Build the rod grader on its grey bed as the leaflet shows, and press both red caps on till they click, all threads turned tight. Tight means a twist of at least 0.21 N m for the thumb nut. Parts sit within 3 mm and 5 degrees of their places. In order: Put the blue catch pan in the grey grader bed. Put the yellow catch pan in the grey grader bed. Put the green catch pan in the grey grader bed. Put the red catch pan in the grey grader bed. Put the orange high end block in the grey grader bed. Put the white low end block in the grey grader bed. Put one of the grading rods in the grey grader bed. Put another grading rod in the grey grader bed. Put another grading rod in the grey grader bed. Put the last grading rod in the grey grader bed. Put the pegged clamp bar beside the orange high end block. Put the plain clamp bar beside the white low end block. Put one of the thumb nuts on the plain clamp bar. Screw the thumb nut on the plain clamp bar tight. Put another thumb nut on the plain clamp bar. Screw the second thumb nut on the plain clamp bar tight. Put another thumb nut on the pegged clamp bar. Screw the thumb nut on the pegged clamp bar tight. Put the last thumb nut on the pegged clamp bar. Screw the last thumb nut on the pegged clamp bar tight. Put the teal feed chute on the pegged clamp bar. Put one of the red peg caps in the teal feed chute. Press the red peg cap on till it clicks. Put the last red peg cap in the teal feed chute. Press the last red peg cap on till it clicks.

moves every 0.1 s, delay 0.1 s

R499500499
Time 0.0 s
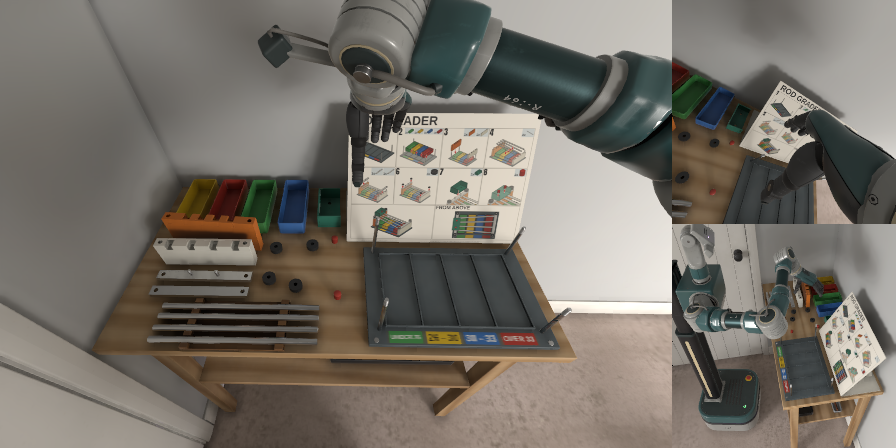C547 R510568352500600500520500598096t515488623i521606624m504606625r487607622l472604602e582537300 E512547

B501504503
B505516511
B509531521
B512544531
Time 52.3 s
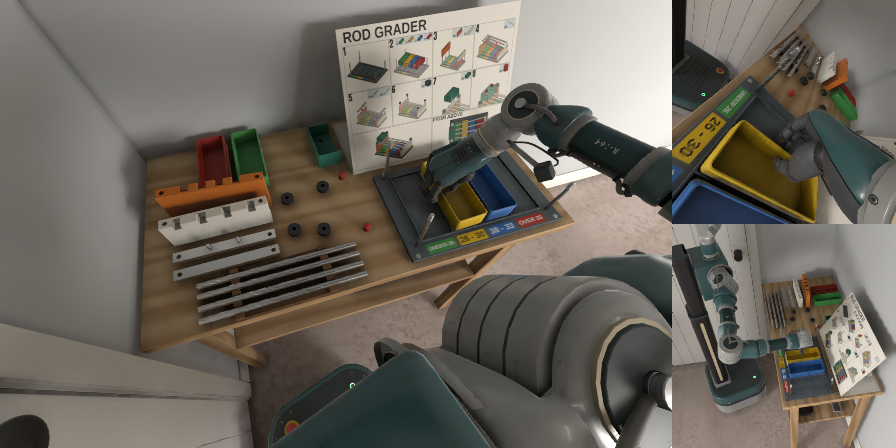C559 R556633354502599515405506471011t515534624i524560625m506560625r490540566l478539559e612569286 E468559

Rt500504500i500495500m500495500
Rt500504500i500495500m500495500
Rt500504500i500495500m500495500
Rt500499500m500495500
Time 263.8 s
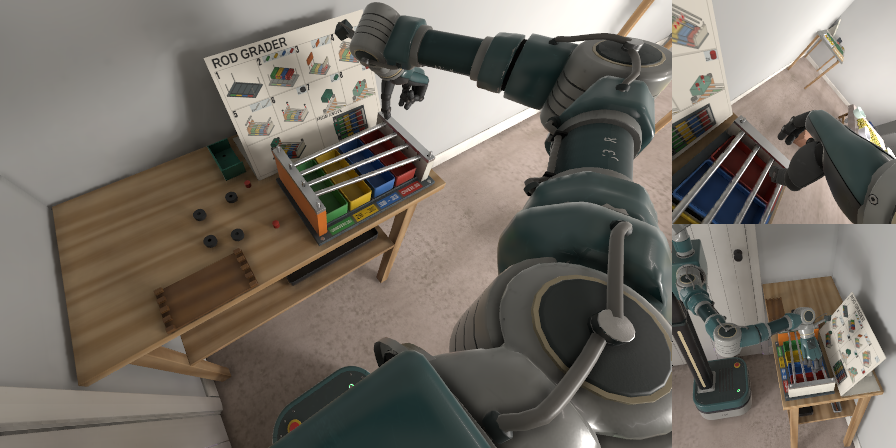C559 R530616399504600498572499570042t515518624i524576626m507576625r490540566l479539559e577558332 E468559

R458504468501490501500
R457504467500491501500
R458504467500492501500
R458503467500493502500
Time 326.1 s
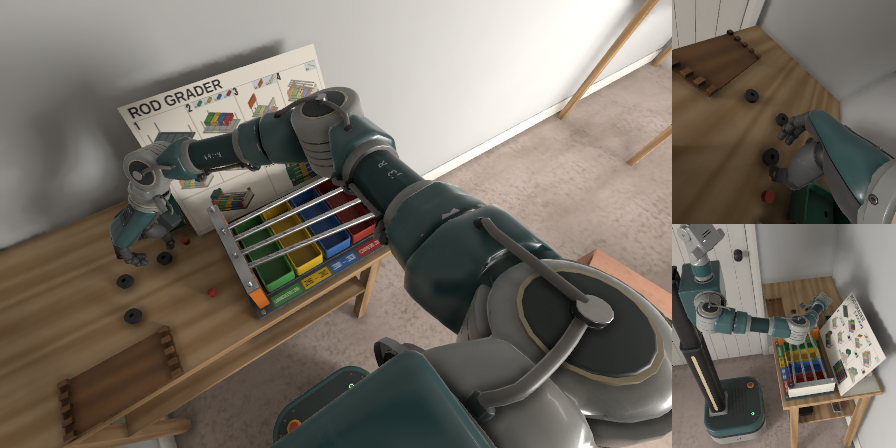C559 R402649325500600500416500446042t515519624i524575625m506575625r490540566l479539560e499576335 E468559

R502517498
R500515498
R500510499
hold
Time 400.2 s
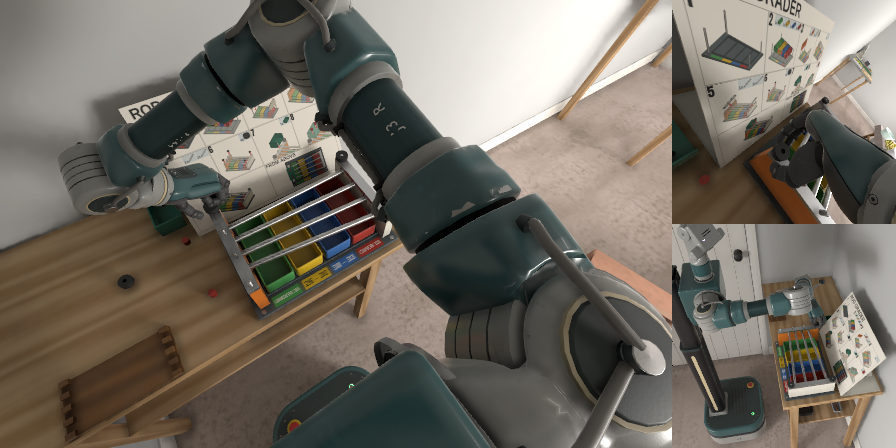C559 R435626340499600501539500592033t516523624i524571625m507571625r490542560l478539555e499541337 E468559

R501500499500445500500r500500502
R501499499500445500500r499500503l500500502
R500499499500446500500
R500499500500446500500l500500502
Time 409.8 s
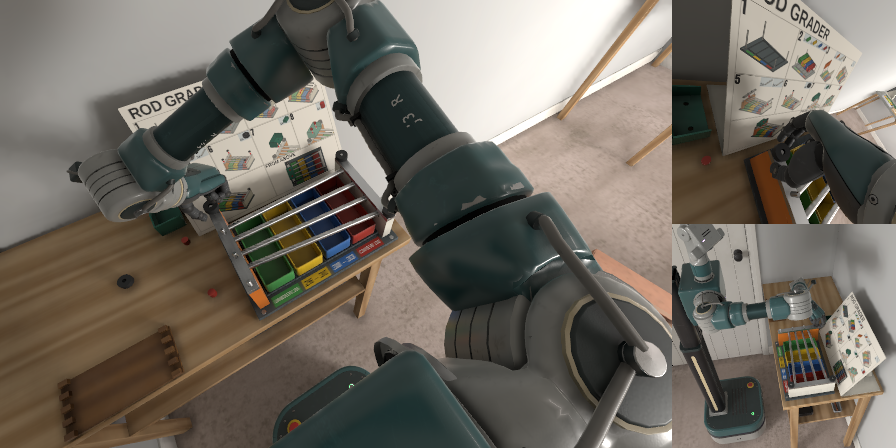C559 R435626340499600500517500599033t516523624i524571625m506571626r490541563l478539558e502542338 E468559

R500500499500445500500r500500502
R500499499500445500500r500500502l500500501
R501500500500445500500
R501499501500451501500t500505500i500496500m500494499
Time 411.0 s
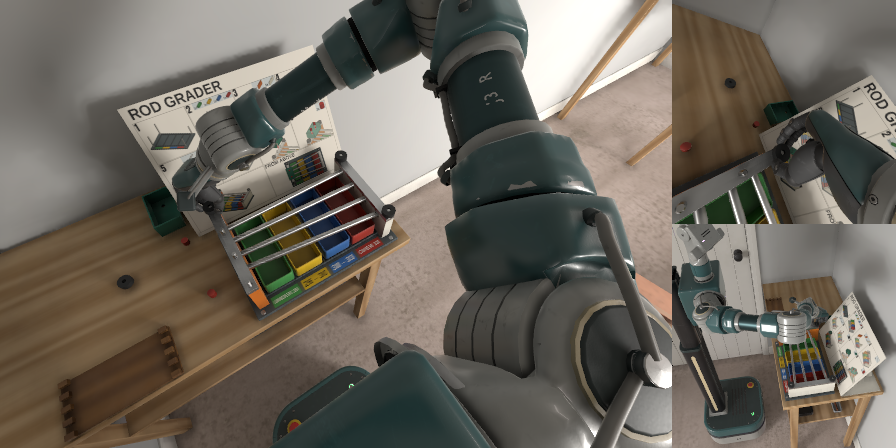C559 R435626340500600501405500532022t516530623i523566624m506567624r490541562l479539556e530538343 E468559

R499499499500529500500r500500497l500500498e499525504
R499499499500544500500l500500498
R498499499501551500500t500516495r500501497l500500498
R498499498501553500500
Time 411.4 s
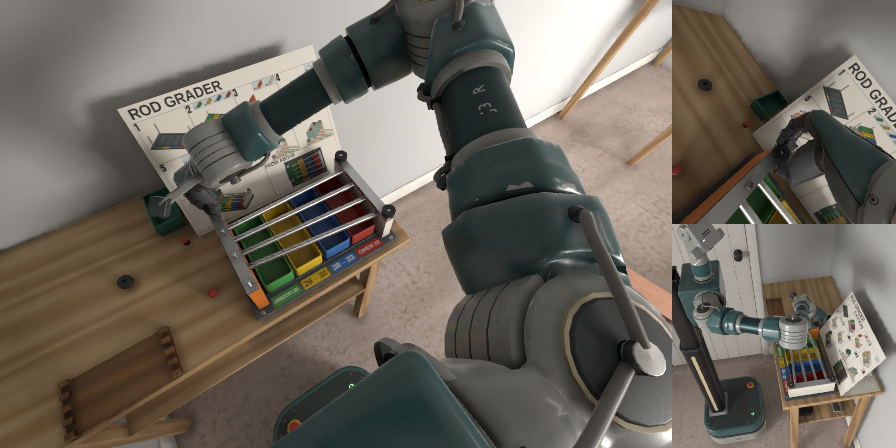C559 R435626340500600500430500571021t516530624i523565624m506567625r490540559l479539554e524546344 E468559

R498499499501554500500r500501498l500501498
R499500499500554500500e453507490
R499500498500554500500
R499499498500554499500m499490496r499501499l500501499
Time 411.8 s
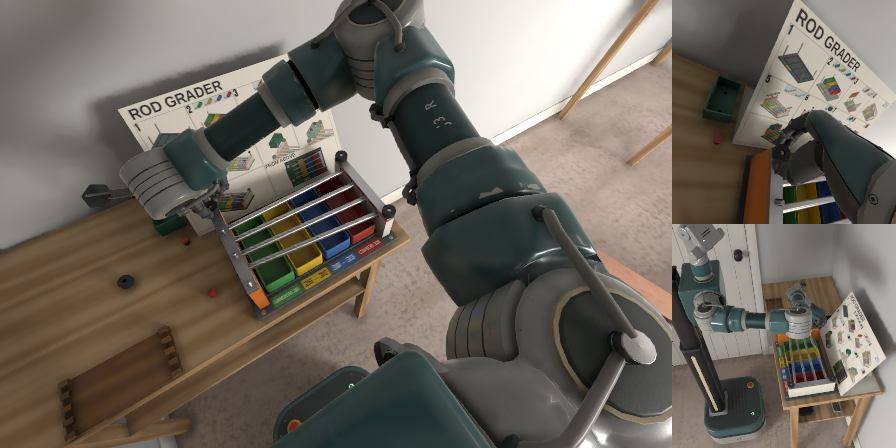C559 R435627340498600500502500600021t514530624i523565624m506567625r490541557l479540552e506551341 E468559

R499499498500554499500
R500500498500553499500
R500500498500553499500
R500500498500554500500
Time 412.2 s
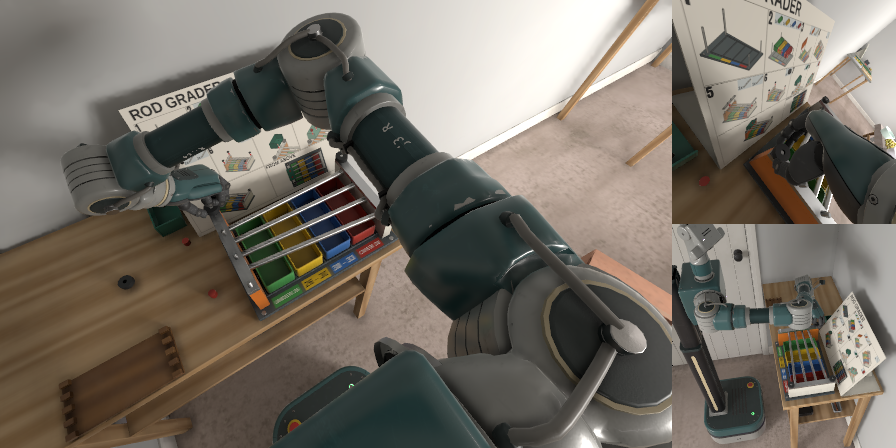C559 R435627340499600501566500575021t515530624i523565624m506567625r490542556l478541551e496557336 E468559

R500500498500554500500
R500499498500553500500e479484488
R500499498500553500500e483474490
R500499498500554501500
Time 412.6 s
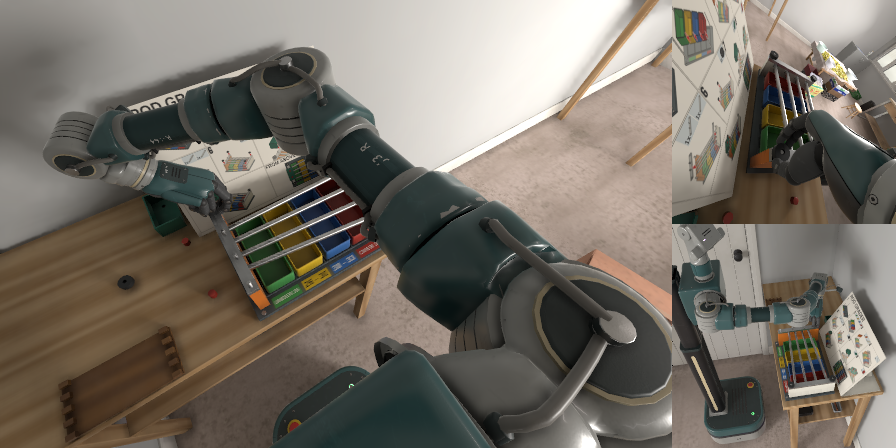C559 R435627340500600500600500505021t516530624i523565624m506566625r490542556l478541551e488559331 E468559

R501499499500553501500
R501499499500553501500t499515495i499493498m500491497r500501500l500501500
R501500498500553501500t498514495
R501499498500545501500t499508498i500496499m500495499
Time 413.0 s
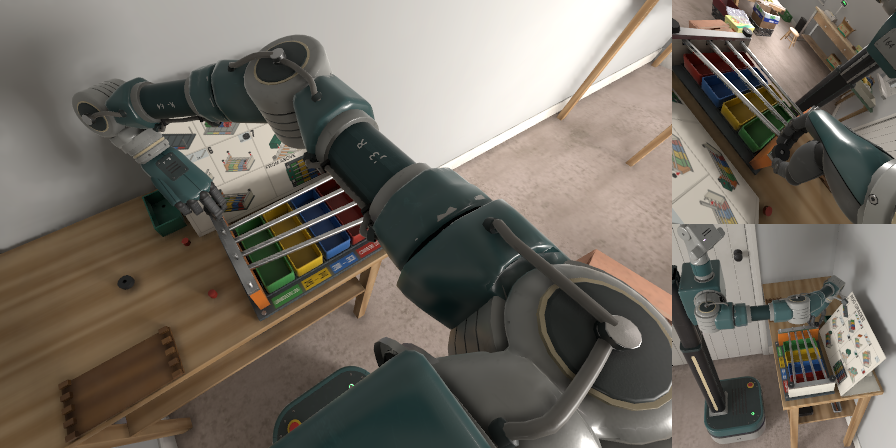C559 R436627340500600501573501432021t516530624i523566625m506567625r490542556l478541551e490559333 E468559

R501499498500521500500t500502500i500499500m500499500r500499500l500499500
R499499498500493500500t501500500i500501500m500501500
R498500498500468500500t502500500i500503501m500502500
R498500498500452500500t500499500i500503500m500502500
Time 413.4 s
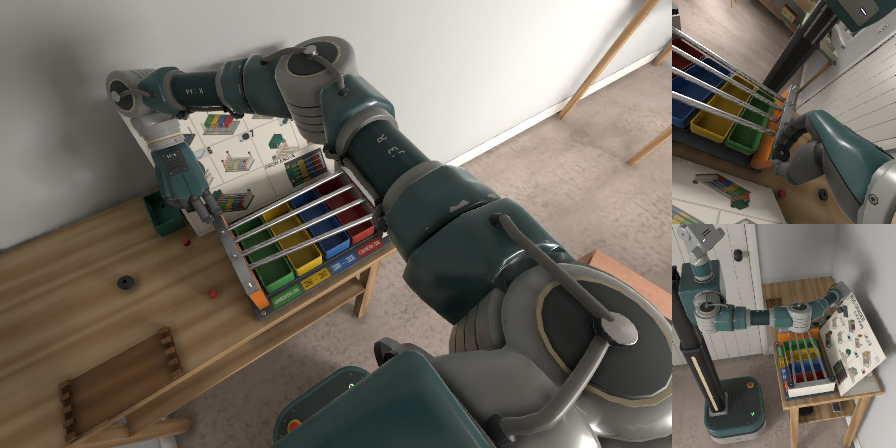C559 R435627340500600501553501415024t517528624i524566625m506568625r490542556l477541551e492561334 E468559

R499499498500445500500t499498500i500503500m500503500
R500499498501443499500i500502500
R500499499501443499500i499502500
R500499498500444499500
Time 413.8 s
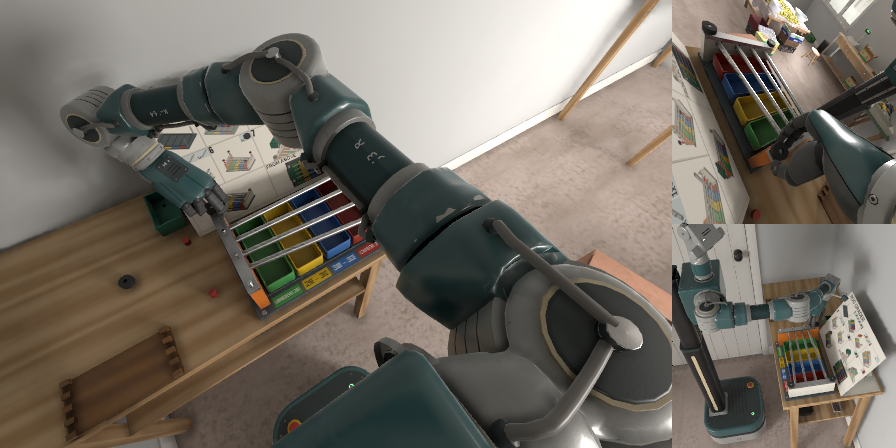C559 R435627340499600500595501469029t516526624i524570625m506570625r490542556l477541551e487557331 E468559

R500499498500445499500t500498500i500500499r500500503l501500502e504479502
R500499498501445500500t499497500i501500500r500499503l501499503
R500499498501445500500
R500499498500445500500r500498504l501498503
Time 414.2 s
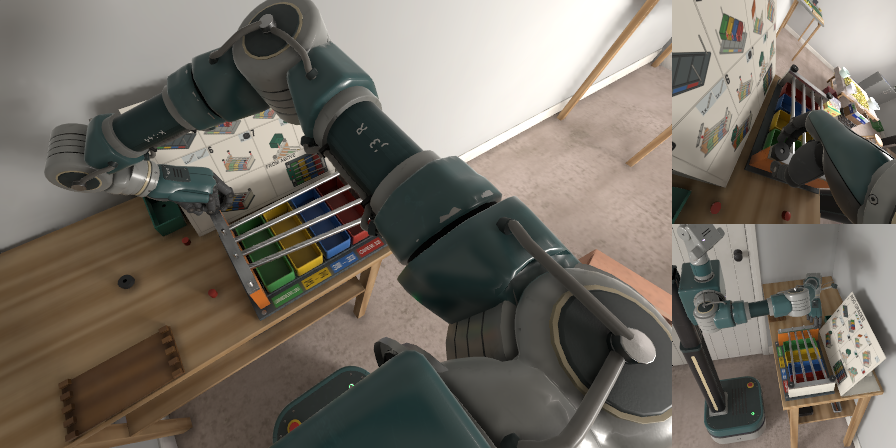C559 R435627340499600501581500559032t516524624i524571625m506571625r490541559l478540553e491546333 E468559

R501500499500445499500r500498504l501498503
R501500499500445500500t500499500r500500506e535492515
R500499498500446500500r500501504l501500502
R501499499500446500500r500501503
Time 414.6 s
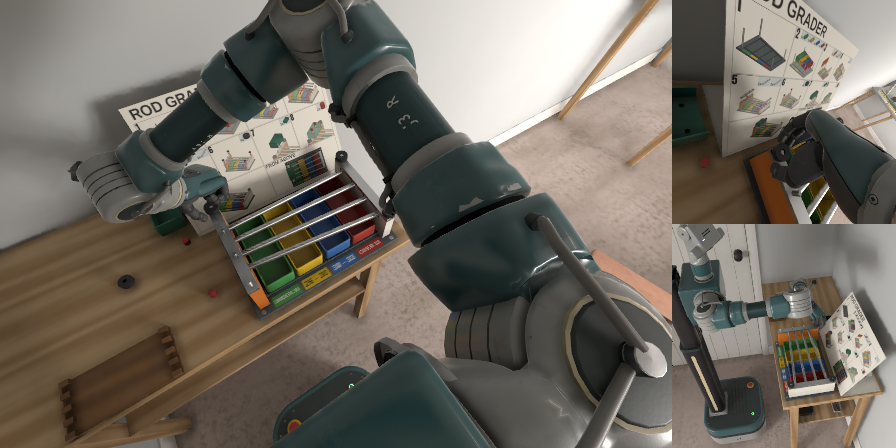C559 R435627340499600500521500598033t515523624i524571625m506571625r490539563l479538556e501541338 E468559

R501499499500445500500l500500501
R501500499500445500500m501501500l500500501
R500500500500445500500l500500501
R500499500499449501500t500503500i500497500m500496500l500501502
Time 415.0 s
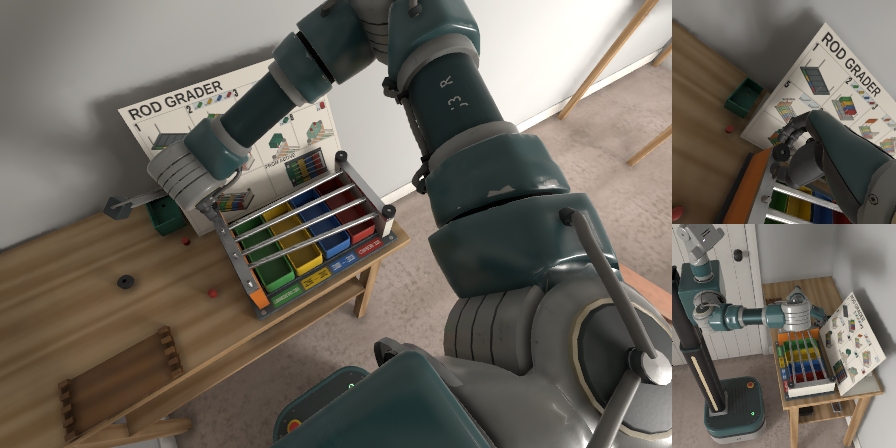C559 R435627340500600501442500582033t515523624i524571625m506571625r490540566l479538558e519537342 E468559

R500499501499461501500t500509500i500492500m500490500e524498502
R499499501499475501500t500501500i500499500m500499500e515504502
R499500500500489501500t500505499i499500500m500499499r500500499l501500499
Rt501510497i499498499m500497497r500500497l501500497
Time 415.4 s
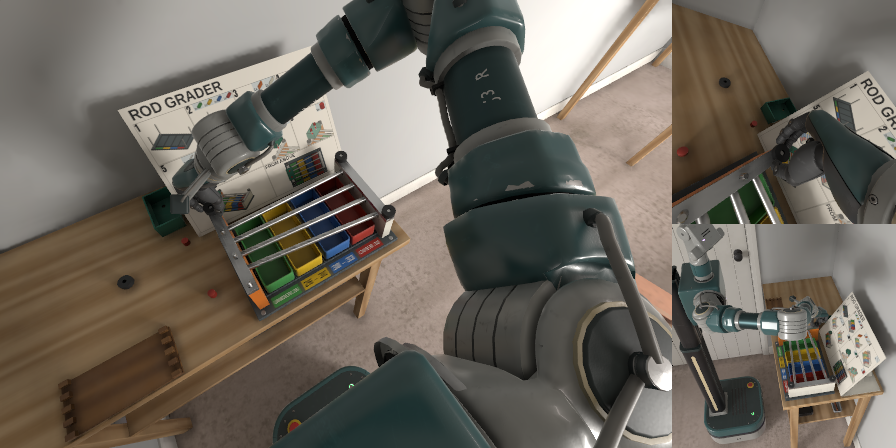C559 R435627340500600501405500533026t516526624i524567625m506568626r490540566l478539560e529537343 E468559

R500499499500500500500t501520495i499491498m499490497
Rt501518495r500500497l501500497
Rr500500497l501500497
R499500499500506500500m500491497e502509502
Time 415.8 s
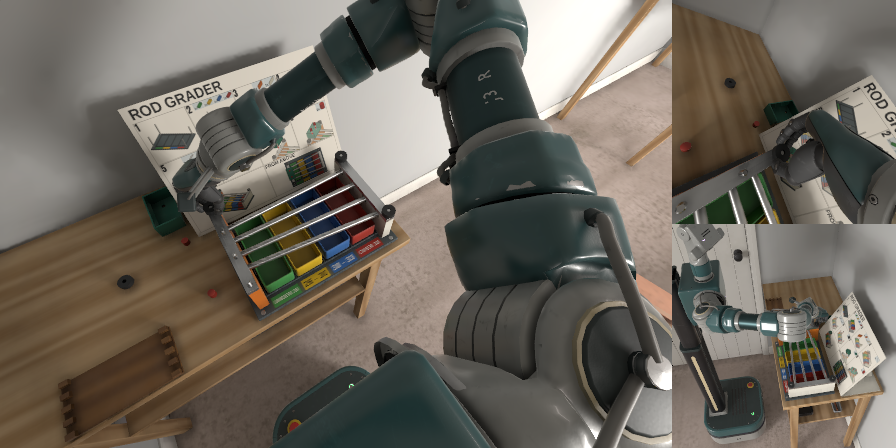C559 R435627340500600501405500532021t516530624i523565625m506567625r490540563l479539557e529537343 E468559

R499500499500524500500t501520493i499492498m500489496r500500497l500500498e500523504
R499499499500542500500t502525491i499490497m500487495r500500497l500500498
R499499499500550500500t502528489i498489496m500486494
R498499499501553500500t502529488i498488496m499485494r500501498l500501498
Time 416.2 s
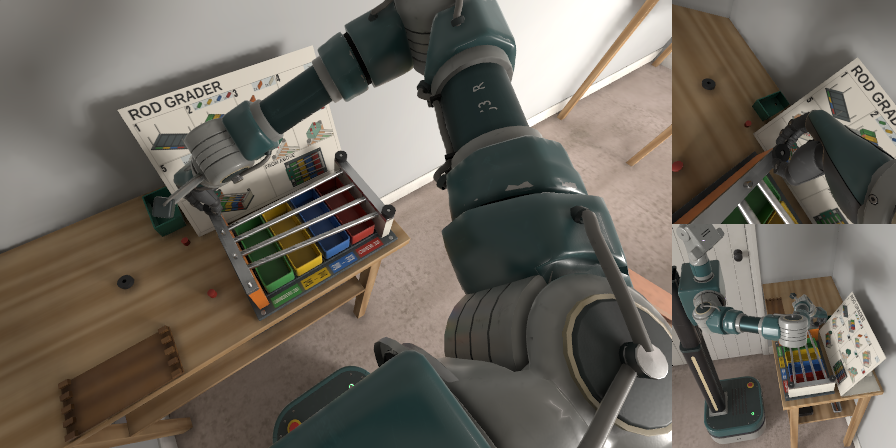C559 R435627340500600500421500561020t516530624i524564625m506566625r490540560l479539554e528543344 E468559

R499499499501554500500t503530488i498487496m499483494r500501498
R499499498501554500500
R499499498500553500500e455506488
R499500498500553499500m500483493r499501499l500501499
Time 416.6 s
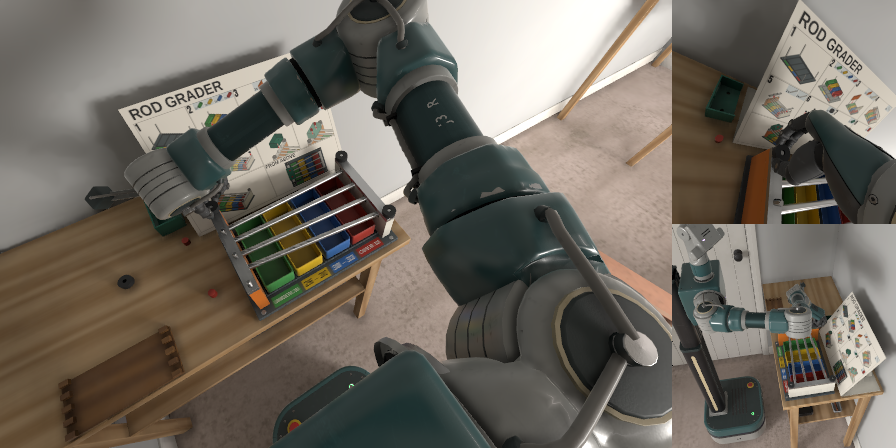C559 R435627340498600501498499600020t516530624i524564625m506566626r490541557l479540552e507549341 E468559

R499500498500554499500
R499500498499554500500e468516487
R500500498499553500500r500502499l500501500
R500500498499553499500
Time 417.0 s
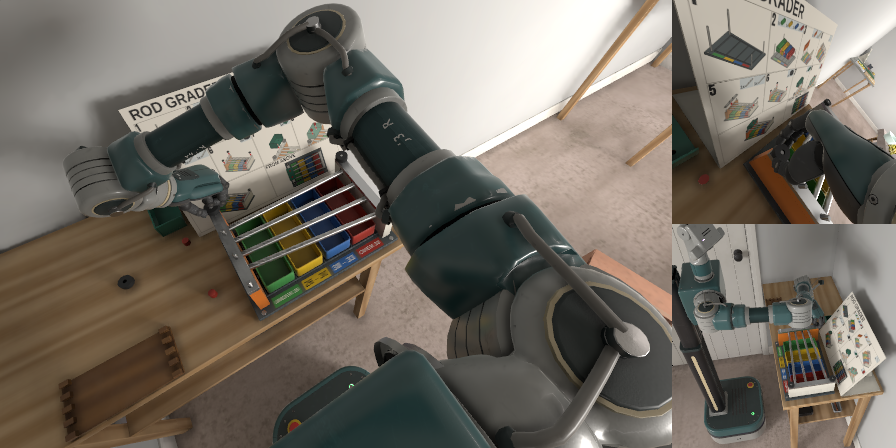C559 R435627340499600501570500571020t516530624i524564625m507566626r490542556l478541551e494556335 E468559

R500500498500554500500
R500500498500553500500
R500500498500553500500e483487490
R500500498500553501500e488480494
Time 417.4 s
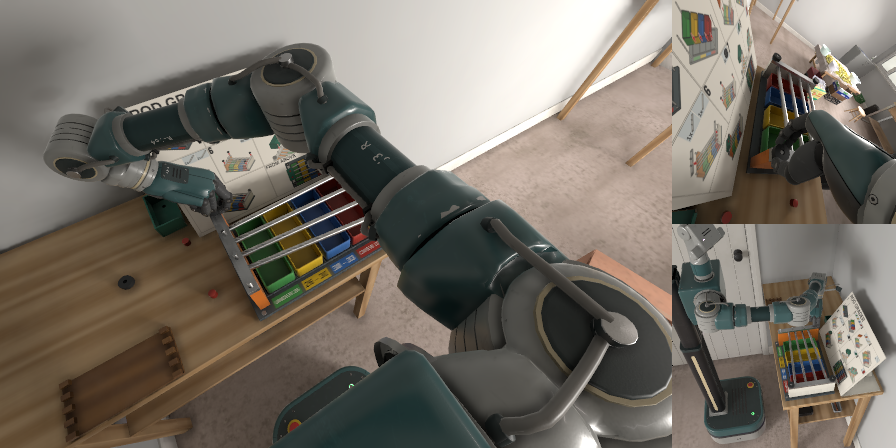C559 R435627340500600500600500499020t518530624i524564625m507565625r490543556l478542551e487559331 E468559

R500499499501553501500
R501500499500553501500t499530487i497486495
R501500499500553501500
R501499499500549501500t499523492i498490497m499488495
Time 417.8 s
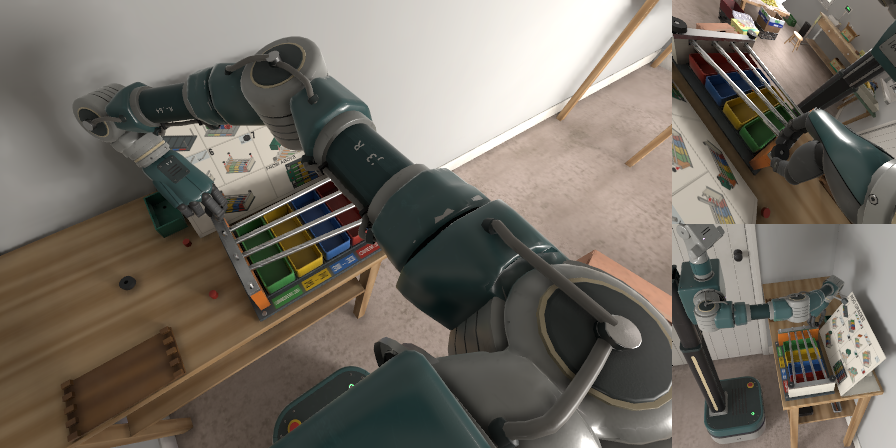C559 R436628340500600501576500435020t518530624i524564625m507565625r490543556l478542551e489560332 E468559

Rt500508498i500497499m500496498
R500500498500499500500t501500500i501501500m501500500
R499500498500472500500t502499500i501502500m500501500
R498500498500454500500t501499500i500502500m500502500
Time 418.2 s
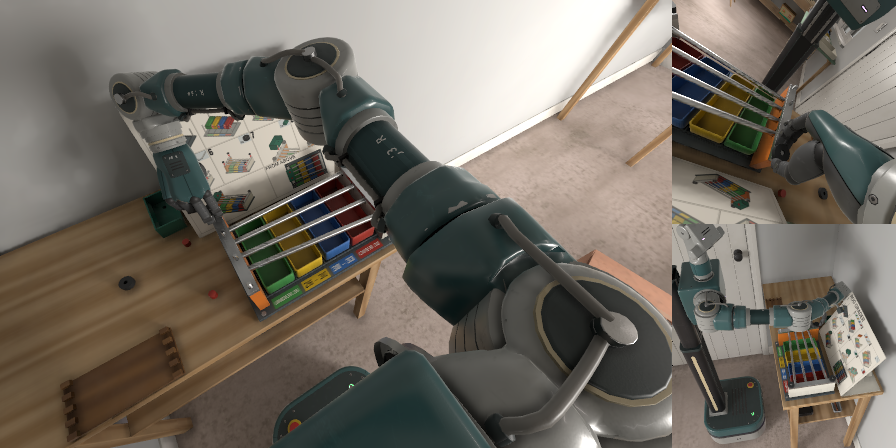C559 R435628340500600500550500413023t518528624i524565625m507566625r490543556l478542551e492561334 E468559

R498500498501446500500t499498500i500502500m500503500
R499499498501444500500t498494500i500505500m500505500r500499501l500499501
R500499499501443499500t497494500i499505500m500503500r500499502l500500503
R500499499501444499500t498496500i499504500r500498506l501498505
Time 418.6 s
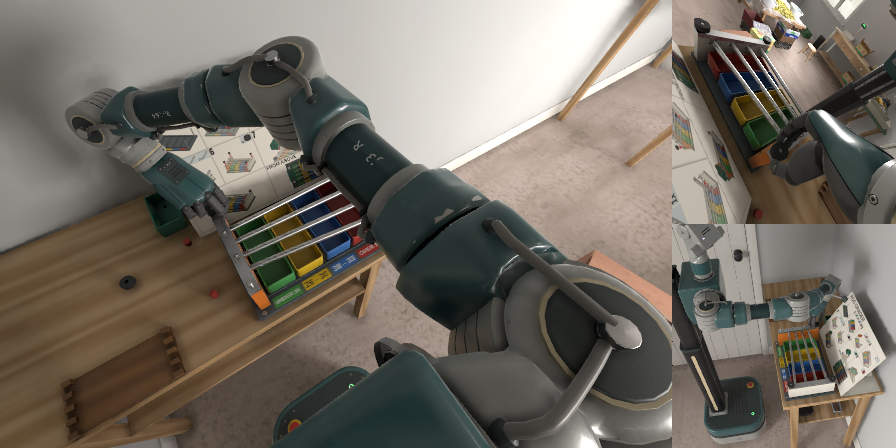C559 R435628340499600500597501475031t518525624i525570625m507571625r490543556l478541551e486556331 E468559

R500499498500445499500t498499500i499501500r500499504l501499503
R500499498500445499500i500499500r500497504l501498505e509478504
R500499498501445500500r500498504
R501499498501445500500l500499504
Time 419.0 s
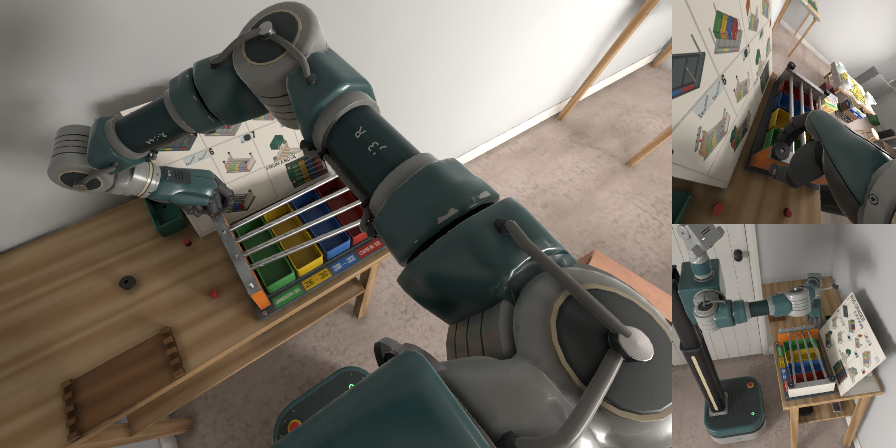C559 R435627340499600500583500555035t516522624i524572625m507571625r490540562l479539557e490546333 E468559

R501499498500445499500
R501500498500445499500r500501501e533492515
R500499499500445500500r500501501
R501500499500445500500r500501501
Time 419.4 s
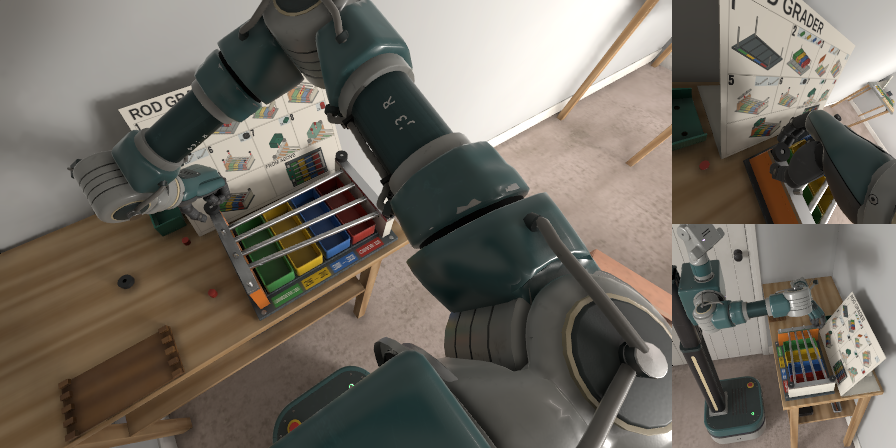C559 R435627340500600501525499597034t516522624i524572625m507571625r490539565l478539560e499541337 E468559

R501500499500445500500
R500499499499445500500r500500501
R500499500499445500500
R501500500500448501500t499503500i500498500m499497500
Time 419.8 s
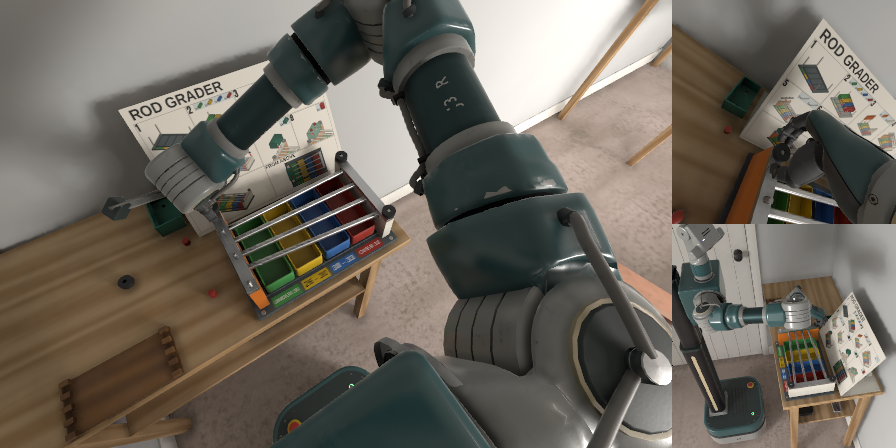C559 R435627340501600501437500577034t516522624i524572625m507571625r490540566l478539560e521536343 E468559

R500499501500459501500t499508500i500492500m499491500e524495501
R499499501499472501500t500506500i500494500m500495500e515501501
R499499500499486501500t501507498i499498499m500497498r500500499l501500499
Rt502516495i499496498m500494496r500500497l501500497
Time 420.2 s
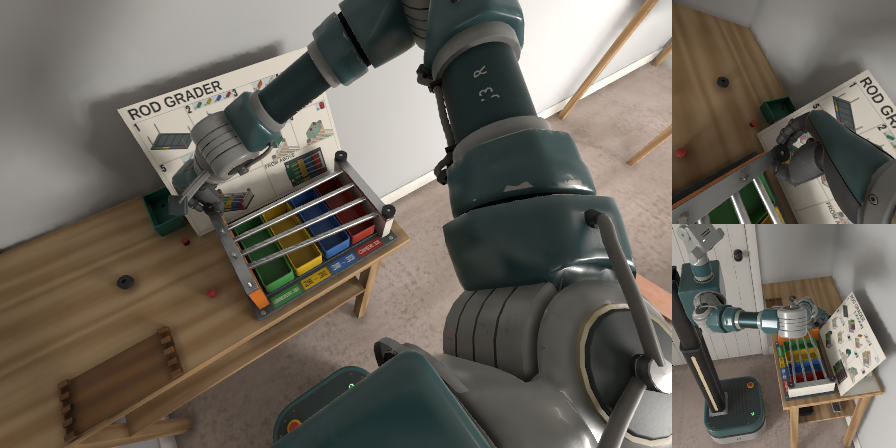C559 R435627340500600501406500533024t515527625i524566625m506567626r490540566l478539560e529535343 E468559

Rt501520493i499494498m500492496
R499499499t501518494i499493498r500500497
R499499499500503500500t501519494i499491498m500489496r500500497l501501497
R499499499500520500500t501520493i499490497m499488496
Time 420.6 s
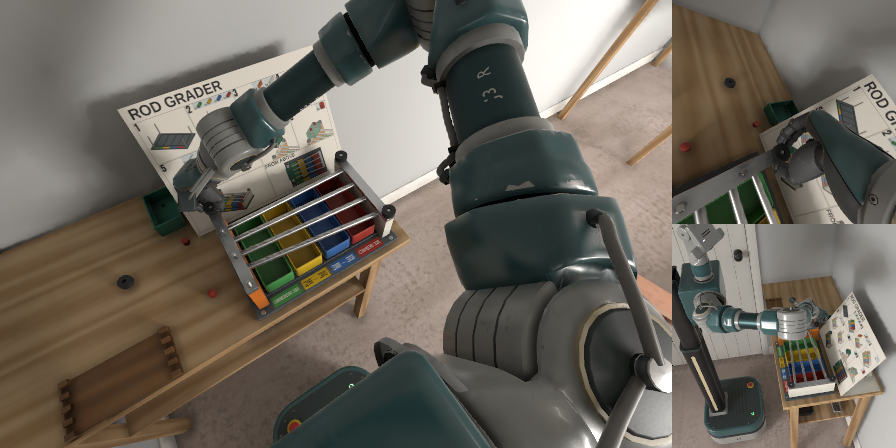C559 R435627340500600500405500532022t516530623i523566624m506567625r490540563l479539557e529535343 E468559

R499499499500539500500t502525491i499488497m499486495r500500497
R499499499501549500500t501522492i499491497m499488495r500500497l500500498
R498499498501552500500t502525491i498489497m500486495l500500498e465510498
R498499498501552500500t502528489i498488496m500485494r500501497l500500498
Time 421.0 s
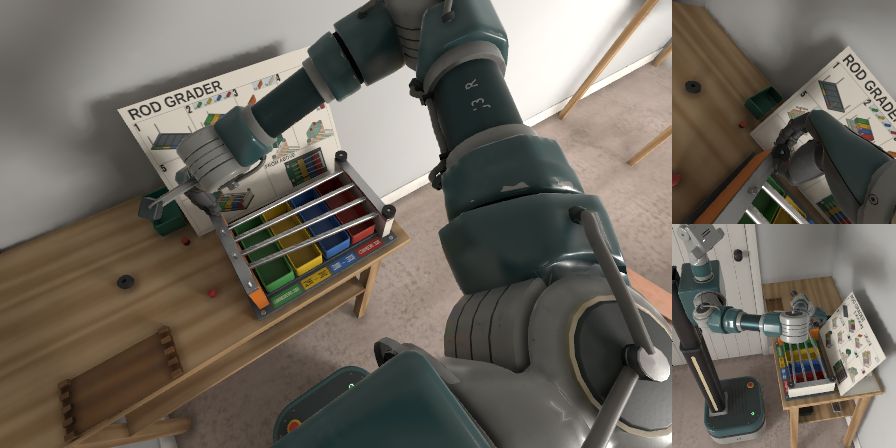C559 R435627340499600500438499579021t515530624i524565624m506566625r490540559l479540554e520543343 E468559

R499499499500552500500l500501498
R499499499500552500500t504530488i498487496m499483493
R500499499500551499500r499501499
R500499498500551499500
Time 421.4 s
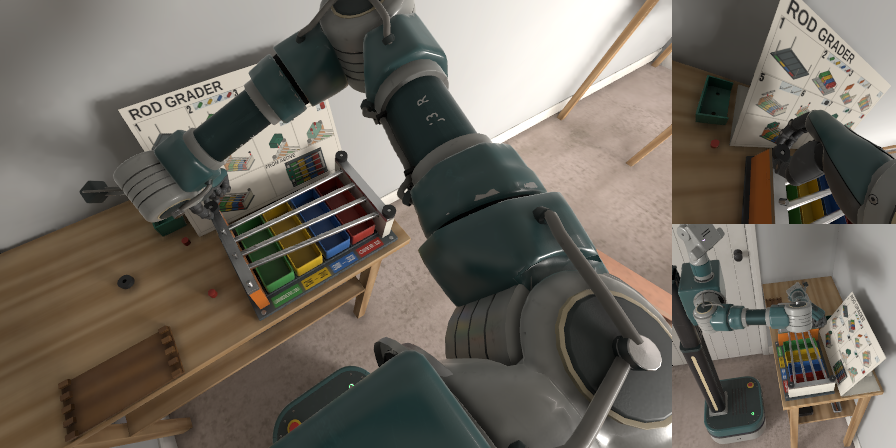C559 R435627340498600500511500599020t514530624i524564624m506566625r490541557l479541552e504548340 E468559

R500499498500552499500r499502499l500501499
R500499498500552499500
R500499499500551499500
R500499499500551500500
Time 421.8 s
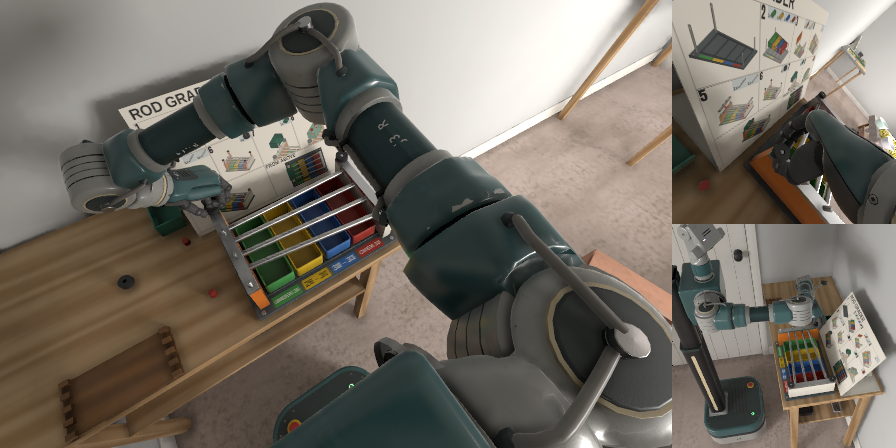C559 R435627340499600500577500563020t515530624i524565625m505566625r490542556l478542551e492556334 E468559

R500499499500551500500e479493488
R501499499500551500500e481486489
R501499499501551500500
R501499499500551501500e500510500
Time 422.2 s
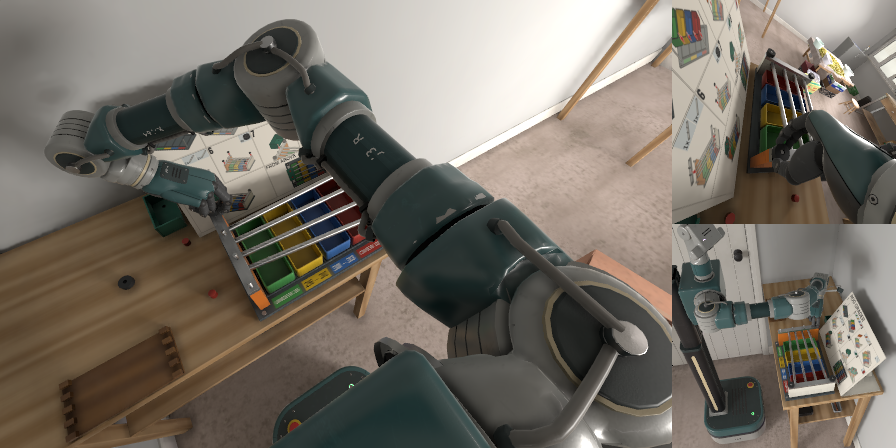C559 R436628340500600501600500492020t515530624i524565625m505566625r490542556l478542551e486556331 E468559

R501499499500548501500t501524491i498489496m500487495
R501499499500527500500t501509498i499496499m500495499
R501499498500501500500t501500500i500501500m500501500
R499499498500475500500t502499500i500502500
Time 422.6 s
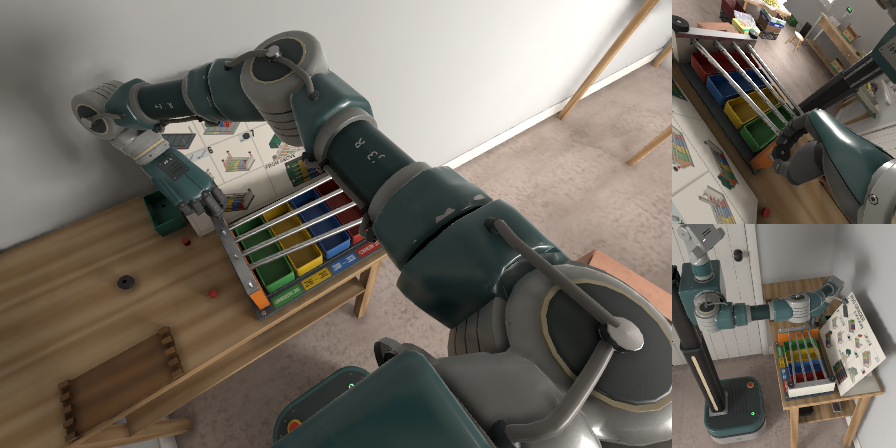C559 R436627340500600500582500443021t513530624i524564625m505566625r490542556l478542551e488558331 E468559

R499500498500456500500t502499499i500503500m500502499
R499500498501448500500t500499500i500503500m500502500
R499499498501446500500t500495500i500504500m500505500r500500501l500500501
R500499498500445499500t499494500i500504500m501503500r500500503l500499504
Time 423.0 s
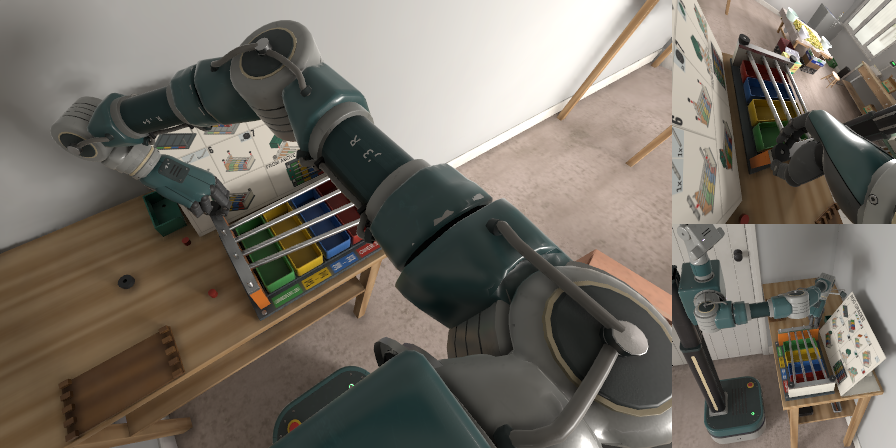C559 R435627340499600500600501494026t516527624i524568625m505568625r490542556l478542551e486554331 E468559

R500499498500446499500t499496500i500503500r500499503l501497504
R500500498500447500500m501500500r500498507l500499504
R500500499500447500500i500500501
R501500499500446500500r500500504l500500502e529487513
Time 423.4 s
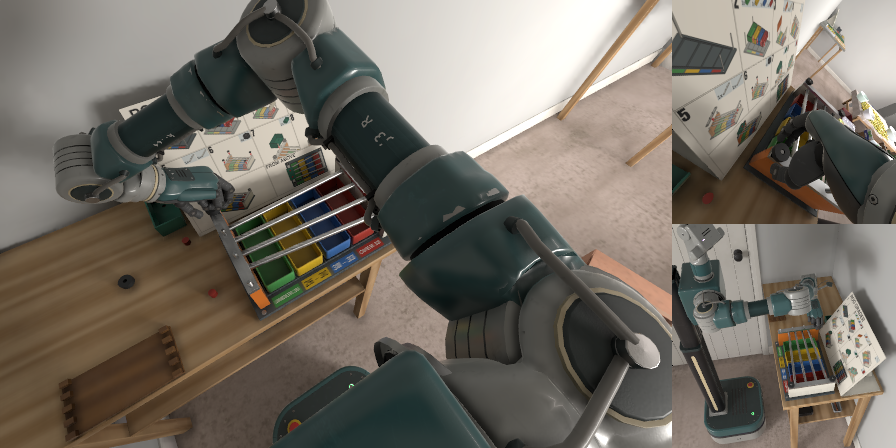C559 R435627340499600500566500576035t515522624i524572625m506571625r490541561l478540555e493543334 E468559

R500499499500446500500r500500502l501500502
R501499499500447500500r500500502
R500499499500448500500t500501500i500496499m500498500l501499503
R500499499500458500500t500507500i500493499m500493500
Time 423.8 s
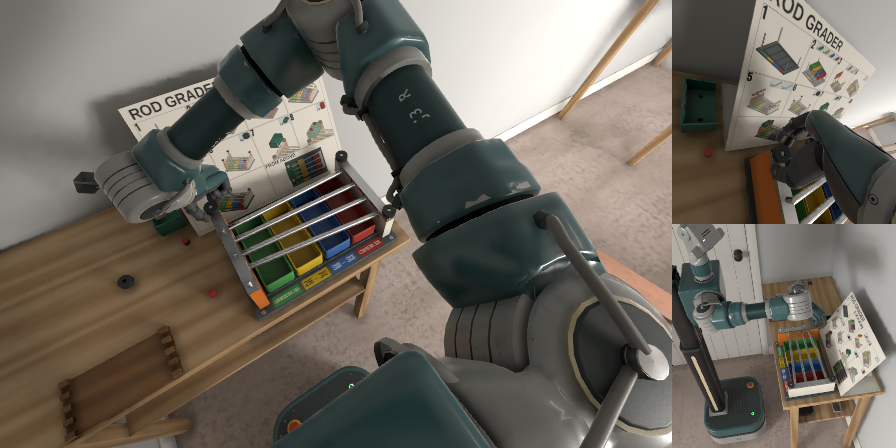C559 R435627340500600500500500600034t515522624i524571626m506571625r490540565l478540557e504539339 E468559

R500499499500471501500t500511500i500494500m500489500r500500501
R500499499500485501500i500496500m500495500
R500500499t500498500i500496500m500500499
Rt500505499i499498500m500496499
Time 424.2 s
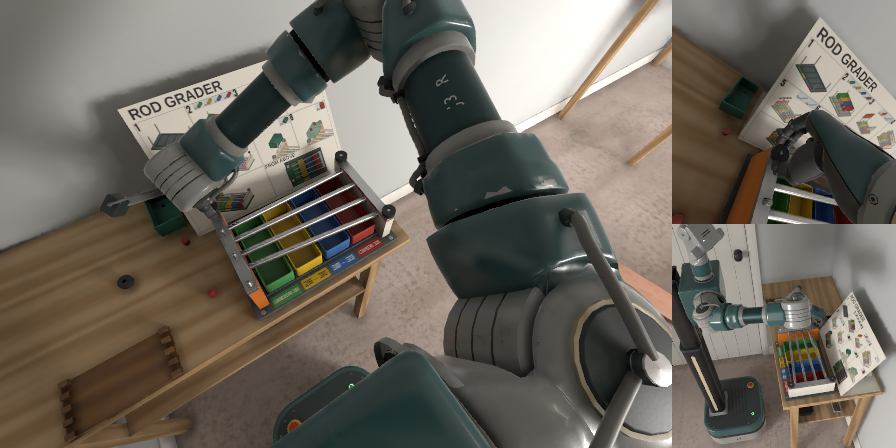C559 R435627340499600501454499589023t515527625i524565625m506566626r490540566l479539560e515537341 E468559

R500500499500500500500t501517495i498493498m500490497r500500498l500501498
R500500499t502525492i498490497m499487496r500500497l501500497
Rm499488495
Rt501524492i499490497m499487495r500500497l501501497
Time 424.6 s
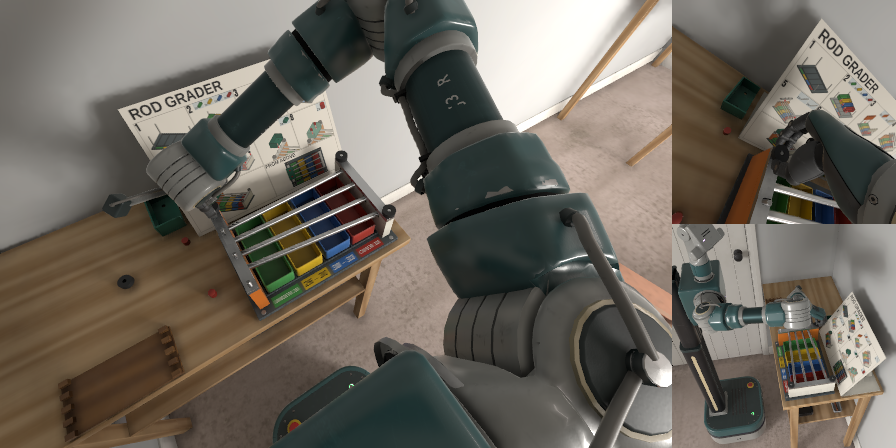C559 R435627340499600501454499589020t516528624i524563625m506564626r490540564l479539557e515537341 E468559

Rr500500497l501500497
hold
R500500500r500500497l500500498
hold
Rt501527490i498489496m500486494r500501497l500501498
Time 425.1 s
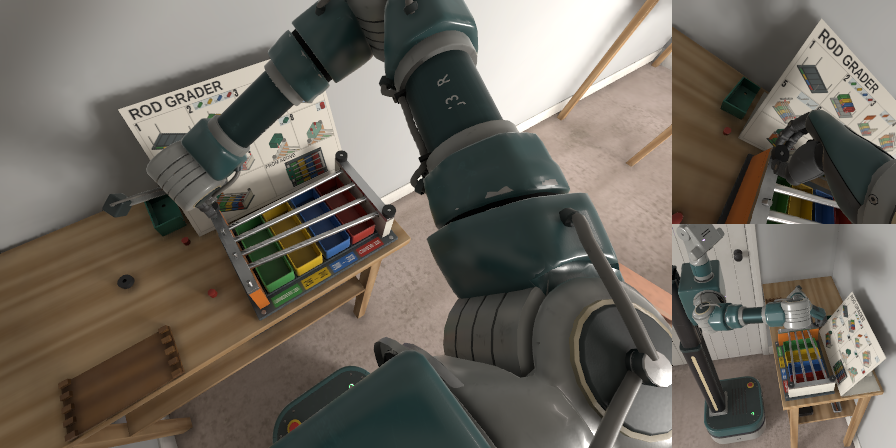C559 R435627340499600501454499589020t516528624i524563625m506564626r490540559l479540553e515537342 E468559

Rt502530488i498488495m500485493r500501497l500501498
Rt502533486i498486495m500483492
R500500500500510500500r500501498l500501499
R500500500500532500500l500501499
R500500500500549500500t502532487r500501499
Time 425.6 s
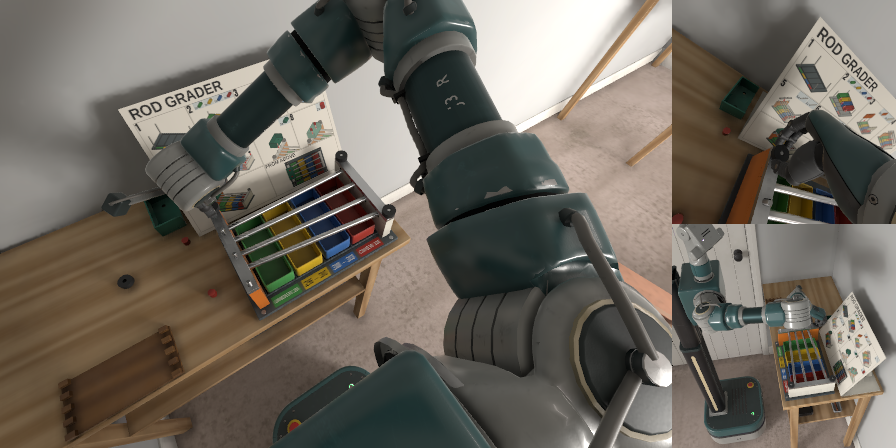C559 R435627340499600500459499591020t516529624i525562625m507564625r490541557l478541552e514537341 E468559

R500500500501554500500i497489496m498483493r499502499
R501500500501555500500t506531488m498483493
R502500500500555499500t509530489i498492497m498483493
R502500499500545499500t511528490
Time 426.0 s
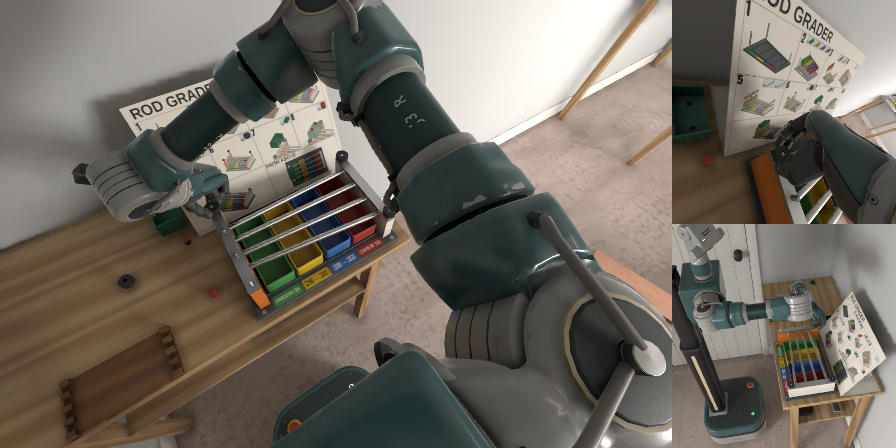C559 R435627341498600501533500594019t509529624i524560624m507565626r490543556l478542551e500543338 E468559

R502500498500523500500t513528490
R502500498500507500500t515527491i498493498
Rt516526491i497494498m499483493
hold
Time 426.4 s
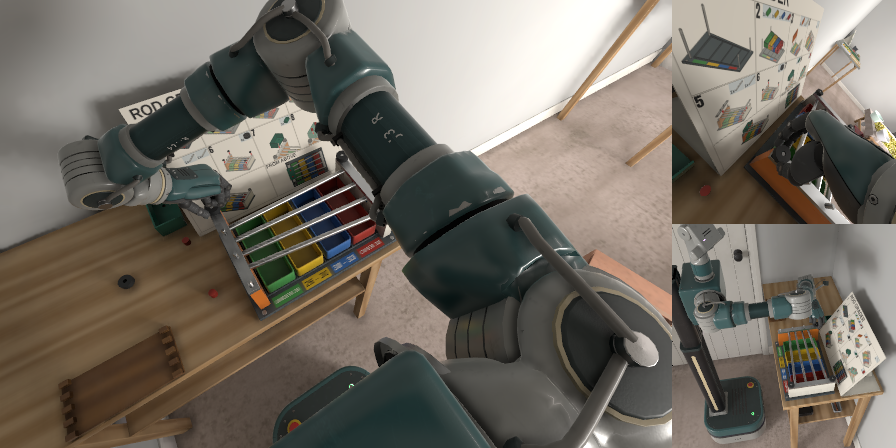C559 R435627340499600501568500573018t507529623i525560624m507566626r490543556l478542551e494548335 E468559

R502500499499505500500t516525492
R502500499499514500500t517525491
R502500499500516500500
R501500499500510500500t518525491m498484493
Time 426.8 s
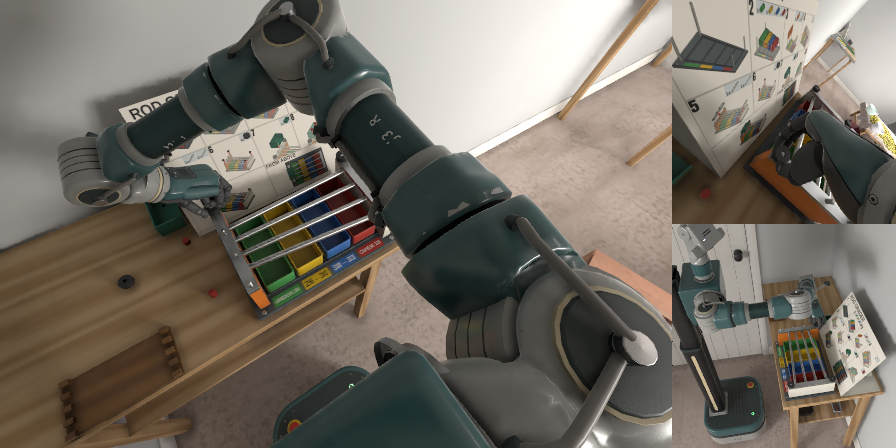C559 R435627341499600500574500567019t508529624i525560625m507566626r490543556l478542551e492549334 E468559

hold
Rt519526490i497492497m498483492
R502500498
Rt518528490
